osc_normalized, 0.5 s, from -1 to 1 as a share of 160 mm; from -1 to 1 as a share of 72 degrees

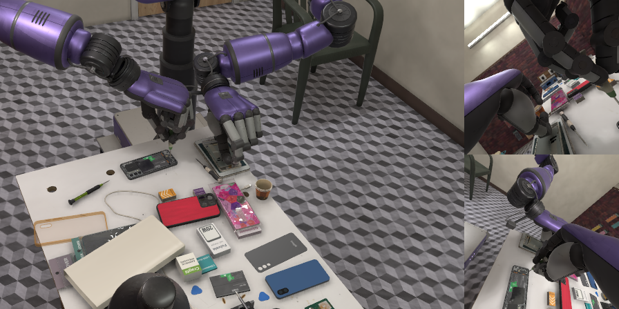R 626 -315 117, 5 8 -100, 25 96 9, 0, tips 28 71 217, 42 92 220, 10 90 219, -18 75 98, -39 73 89. L 765 -168 59, 62 -6 -78, -78 7 -62, 12, tips 29 -54 196, 30 -110 198, 11 -76 130, -17 -70 116, -37 -69 104. Camera 1810 -852 1126, -65 42 -64, 48 87 8

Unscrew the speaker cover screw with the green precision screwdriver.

[-0.008, 0.009, 0.004, 0.002, 0.001, -0.294, 1.00, 0.000, 0.000, 0.000, 0.000, 0.000, 0.000, 0.000, 0.000, 0.000, 0.000, 0.000, 0.000, 0.000, 0.000, 0.000, 0.000, 0.000, 0.000, 0.000, 0.000, 0.000, 0.86, 0.000, 0.000, 0.000, 0.000, 0.000, 0.000, 0.000, 0.000, 0.000, 0.000, 0.000, 0.000, 0.000, 0.000, 0.000]
